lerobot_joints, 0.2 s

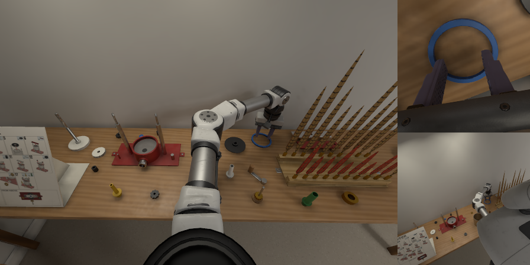R joints -3 88 93 62 91 87 136, 815 -310 42, 0 0 -100, 26 96 0, 45. Torso joints 603. Base. Camera 251 1 617, 71 1 -70, 1 -100 0
{"j1.pos": -2.6, "j2.pos": 87.8, "j3.pos": 92.8, "j4.pos": 61.8, "j5.pos": 90.6, "j6.pos": 86.5, "j7.pos": 135.9, "grip.pos": 41, "t1.pos": 602.9, "forward.pos": 0.0, "left.pos": 0.0, "turn_left.pos": 0.0}

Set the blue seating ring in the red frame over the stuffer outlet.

{"j1.pos": -1.6, "j2.pos": 87.1, "j3.pos": 93.1, "j4.pos": 59.9, "j5.pos": 90.6, "j6.pos": 86.2, "j7.pos": 136.5, "grip.pos": 41, "t1.pos": 602.9, "forward.pos": -0.2, "left.pos": -0.1, "turn_left.pos": 0.0}
